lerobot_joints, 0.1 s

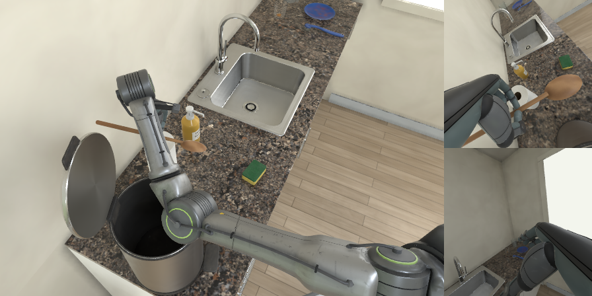R joints 24 90 106 76 -39 70, 673 -512 606, 58 55 -60, 81 -46 35, 114, tips 18 -13 147, 25 124 148, 5 125 149, -15 125 145, -33 123 122. L joints 52 55 67 56 -107 -31, 689 590 380, -24 18 -95, -84 46 30, 0, tips 21 -43 127, 22 -65 130, 8 -54 75, -12 -51 67, -26 -50 61. Torso joints 930. Camera 40 634 1164, 56 -22 -80, -32 -95 4
{"right_j1.pos": 23.7, "right_j2.pos": 90.1, "right_j3.pos": 105.6, "right_j4.pos": 75.6, "right_j5.pos": -39.4, "right_j6.pos": 69.7, "right_grip.pos": 100, "right_thumb_x.pos": 17.7, "right_thumb_y.pos": -12.7, "right_thumb_z.pos": 147.0, "right_index_x.pos": 25.1, "right_index_y.pos": 124.1, "right_index_z.pos": 148.4, "right_middle_x.pos": 4.7, "right_middle_y.pos": 124.6, "right_middle_z.pos": 149.1, "right_ring_x.pos": -14.9, "right_ring_y.pos": 125.1, "right_ring_z.pos": 144.7, "right_little_x.pos": -33.4, "right_little_y.pos": 123.0, "right_little_z.pos": 122.4, "left_j1.pos": 52.1, "left_j2.pos": 55.2, "left_j3.pos": 66.9, "left_j4.pos": 56.4, "left_j5.pos": -107.4, "left_j6.pos": -30.6, "left_grip.pos": 0, "left_thumb_x.pos": 20.7, "left_thumb_y.pos": -42.7, "left_thumb_z.pos": 127.4, "left_index_x.pos": 22.3, "left_index_y.pos": -64.8, "left_index_z.pos": 129.6, "left_middle_x.pos": 7.5, "left_middle_y.pos": -53.9, "left_middle_z.pos": 74.9, "left_ring_x.pos": -11.8, "left_ring_y.pos": -51.1, "left_ring_z.pos": 66.6, "left_little_x.pos": -26.2, "left_little_y.pos": -49.7, "left_little_z.pos": 60.5, "t1.pos": 930.5}

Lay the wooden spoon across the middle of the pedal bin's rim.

{"right_j1.pos": 23.8, "right_j2.pos": 90.0, "right_j3.pos": 105.6, "right_j4.pos": 75.4, "right_j5.pos": -39.5, "right_j6.pos": 69.8, "right_grip.pos": 100, "right_thumb_x.pos": 17.7, "right_thumb_y.pos": -12.6, "right_thumb_z.pos": 147.0, "right_index_x.pos": 25.1, "right_index_y.pos": 124.1, "right_index_z.pos": 148.4, "right_middle_x.pos": 4.7, "right_middle_y.pos": 124.6, "right_middle_z.pos": 149.1, "right_ring_x.pos": -14.9, "right_ring_y.pos": 125.1, "right_ring_z.pos": 144.7, "right_little_x.pos": -33.4, "right_little_y.pos": 122.9, "right_little_z.pos": 122.4, "left_j1.pos": 46.2, "left_j2.pos": 63.2, "left_j3.pos": 73.6, "left_j4.pos": 69.3, "left_j5.pos": -107.8, "left_j6.pos": -37.6, "left_grip.pos": 1, "left_thumb_x.pos": 21.9, "left_thumb_y.pos": -51.0, "left_thumb_z.pos": 123.3, "left_index_x.pos": 24.0, "left_index_y.pos": -56.5, "left_index_z.pos": 124.1, "left_middle_x.pos": 7.5, "left_middle_y.pos": -54.0, "left_middle_z.pos": 75.0, "left_ring_x.pos": -12.0, "left_ring_y.pos": -51.4, "left_ring_z.pos": 66.5, "left_little_x.pos": -25.7, "left_little_y.pos": -49.7, "left_little_z.pos": 60.5, "t1.pos": 930.5}
